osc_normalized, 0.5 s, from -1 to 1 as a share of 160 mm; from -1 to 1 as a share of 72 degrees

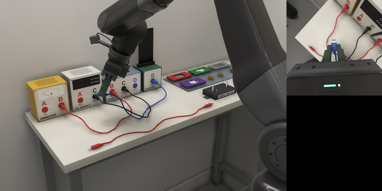R 650 106 134, 27 32 -91, 76 -65 0, 16. Camera -175 514 535, 75 -51 -42, -57 -82 0

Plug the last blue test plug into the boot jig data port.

[0.179, -0.738, -0.052, 0.003, 0.000, -0.337, 1.00]
